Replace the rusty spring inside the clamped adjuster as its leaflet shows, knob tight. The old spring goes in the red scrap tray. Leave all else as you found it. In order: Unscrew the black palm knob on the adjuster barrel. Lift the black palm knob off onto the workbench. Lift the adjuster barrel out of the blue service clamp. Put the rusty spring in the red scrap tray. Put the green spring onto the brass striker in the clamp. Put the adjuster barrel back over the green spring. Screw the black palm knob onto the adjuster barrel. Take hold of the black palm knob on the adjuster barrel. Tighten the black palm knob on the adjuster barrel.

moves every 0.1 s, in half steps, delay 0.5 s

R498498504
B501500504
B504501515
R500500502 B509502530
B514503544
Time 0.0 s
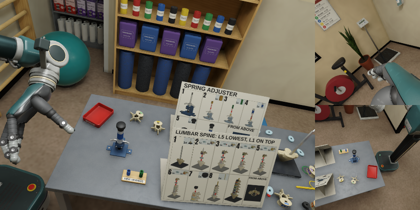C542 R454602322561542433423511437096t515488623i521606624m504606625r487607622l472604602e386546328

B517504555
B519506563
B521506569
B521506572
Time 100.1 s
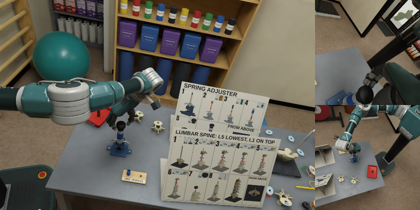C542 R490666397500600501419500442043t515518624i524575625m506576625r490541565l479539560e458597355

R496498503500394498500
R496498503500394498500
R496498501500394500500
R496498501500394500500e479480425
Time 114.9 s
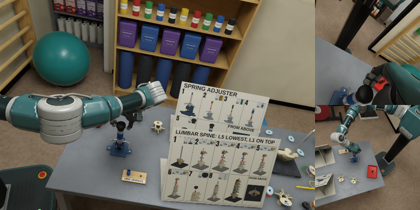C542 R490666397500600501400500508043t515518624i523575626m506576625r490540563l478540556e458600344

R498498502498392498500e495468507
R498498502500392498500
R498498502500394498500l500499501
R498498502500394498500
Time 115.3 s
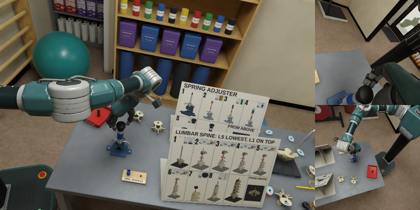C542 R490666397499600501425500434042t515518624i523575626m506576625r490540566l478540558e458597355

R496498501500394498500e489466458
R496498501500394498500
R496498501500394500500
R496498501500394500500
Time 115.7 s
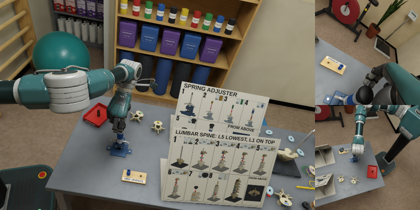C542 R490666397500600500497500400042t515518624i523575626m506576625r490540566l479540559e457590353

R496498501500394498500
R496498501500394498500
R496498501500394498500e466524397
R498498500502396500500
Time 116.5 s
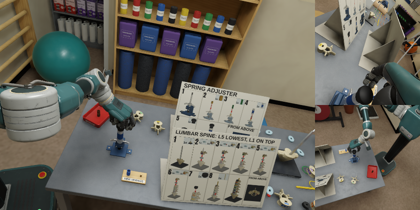C542 R489666397500600499600500502042t515518624i523575626m506576625r490540566l478539559e448585321

R502498500502486500500
hold
hold
R498498502500498500500t500502500i500497500m500498500
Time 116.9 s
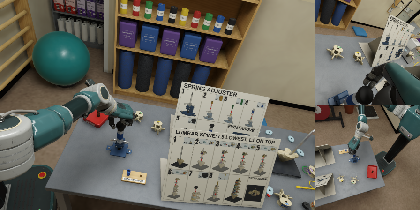C542 R489666396500600499577500564042t515518624i523575626m506576625r490540566l478539559e442589308

R498500502500496500500t500505500i500494500m500495500
Ri500494500
Rt500504500i500494500m500495500
Rt500499500i500499500m500495500
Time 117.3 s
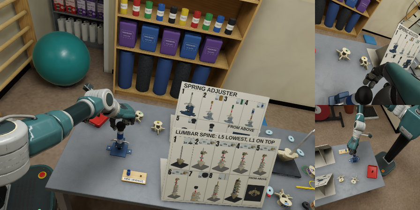C542 R490666396500600500573500568042t515518624i523575626m506576625r490540566l478539559e442589307

R498498502500504500500m500495500
R496500501500528500500t500509498i499494498m500497498r500500499
R496500501498558500500t502525493i499486496m500490495r500500497l501501498
R496500501498584500500t503533488i498481494m500485493e525522529
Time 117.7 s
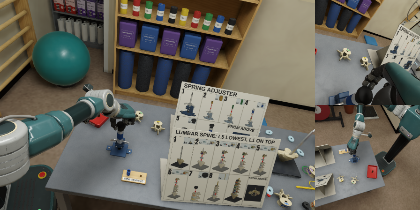C542 R490666396500600500572500570033t515522624i524570626m506570625r490540566l478539559e442590307

R498500502500600500500t504535487i497480494m499483493r500500497l501500497
R498500502500606500500t505538485i497478493m499481492r500500497l500500498
R500500502500608500500t506539483i497477492m499480492r500500497l500500498
R498500502500608502500t506540483r500500497l500500498e537498593
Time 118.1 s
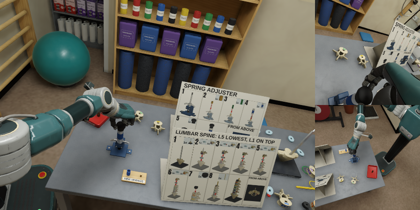C542 R490666397500600500585500553030t515524624i524568625m506569625r490540565l479539559e443590309

R498500502498608502500i496479492r500500497l500501498e530492596
R498502502498608502500
R498502502498608502500t508540482i495479492r500501498l500501498e518508581
R498502500500608502500e510492580
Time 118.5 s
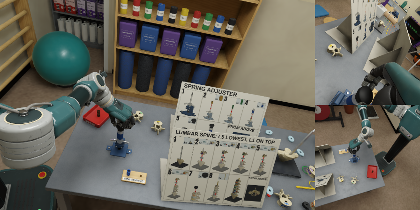C542 R490666397500600501598500478028t514524624i525566625m506568624r490540561l479540556e451592323

R498502502500608502500e505486575
R498502502500608502500r500501498l500501498e504500563
R498502502500608500500
R500502502500608500500
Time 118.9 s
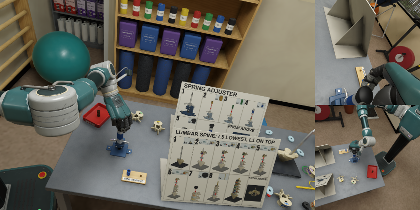C542 R490666397500600500551500414028t514524624i525566625m506568625r490540558l478541553e456593342

R500502500502608500500r499502499
R500502500502608500500
R500502500502608500500e502524480
R500502500502608500500
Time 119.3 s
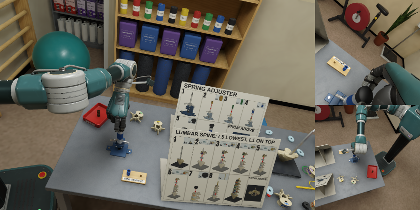C542 R490666397500600500472500404028t515525624i524567625m505568625r490542556l478542551e457592355

R500502500502608500500
R500502500502608500500
R500502500502610498500
R500502500502610498500
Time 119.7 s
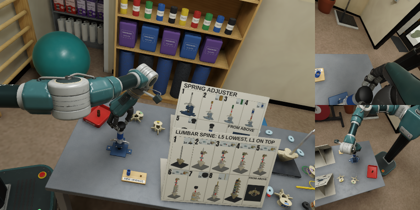C542 R489666397500600499411500453028t515525624i524567625m505568625r490543555l478542551e458598354

R500502500502608498500
R500500500502608498500
R502500502502608498500
R502500502502596498500
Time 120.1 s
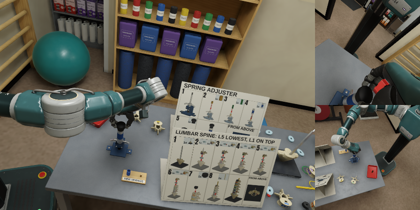C542 R489666397500600499405500532028t516525624i524568625m505568625r490543555l478542551e457600339

R504500502502576498500
R506500503502546496500t518539483m499478491
hold
Rt523539482
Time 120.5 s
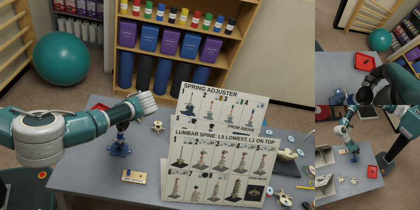C542 R489666396499600499456501590027t509526623i525566625m506570625r490543555l478542551e450598319

hold
Rt517531490i496485494m498483493
R506498501t507511498i498495498m499494498
R508496501t499500500i500501500m500501500
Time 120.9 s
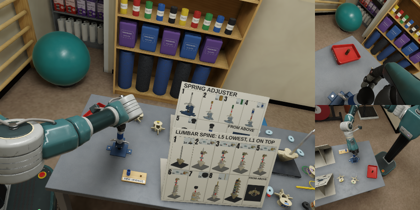C542 R488666396499600500489500599025t503526622i525564625m507570625r490543555l478542551e446595312

Rt500499500
Rt500499500i500501500m500502500
Rt500498500i499501500m500502500
R500496500500502498500t502494500i499505500m500505500r500499501l500499501
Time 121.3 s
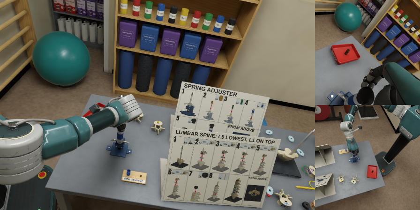C542 R488666396499600500489500599026t503526623i526564625m507570625r490543555l478542551e446595312

R498482500t506490501i499511500m500510500r500499502
R496466500t508487501i499518499m500514500r500499505l501498505
R488446499501500494500t508485501i498518500m499517500r500499504l501499503e486474486
R478432495503500488500t505488501m499511500r500499506l501499506e475466475
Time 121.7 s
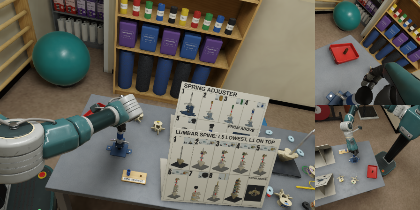C542 R490666397499600500490500600032t503524623i526568625m507572625r490543555l478542551e446595312

R459428489507500479500t503493500m500504500r500499505
R440432482510500471500t502498500m500499500r500499505l500499504
R436440480512500469500r500500502
R442448481512500471500r500500501
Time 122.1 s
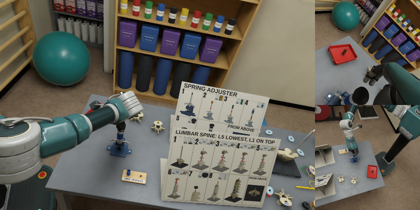C542 R489659396501600500491500600063t511509624i525586625m507588625r490542560l478540554e444591310

R455464488507500479500
R470476494504500486500
R486488500503500492500
hold
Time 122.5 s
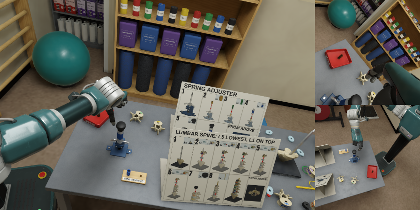C542 R479645393521598507491495599074t515503624i524591625m506591625r490540566l478539559e432586297

hold
R498500500
hold
hold
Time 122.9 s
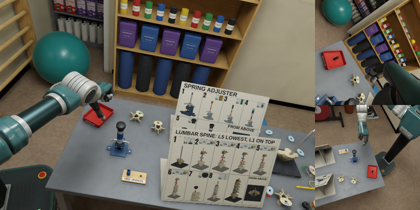C542 R473639391533594511490491599073t515503624i524591625m506591625r490540566l478539560e424588290

hold
hold
hold
hold
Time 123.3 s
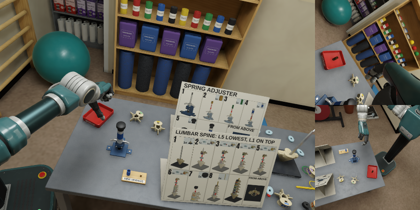C542 R473639391533594511490491599073t515503624i524591625m506591625r490540566l478539560e424588290

hold
hold
hold
hold
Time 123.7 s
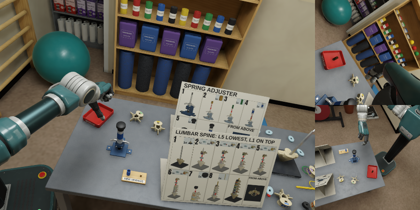C542 R473639391533594511490491599073t515503624i524591625m506591625r490540566l478539560e424588290

hold
hold
hold
hold
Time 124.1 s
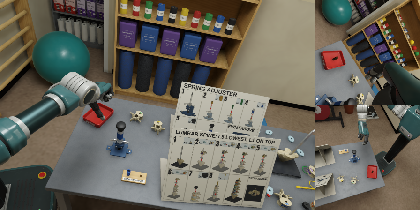C542 R473639391533594511490491599073t515503624i524591625m506591625r490540566l478539560e424588290

done
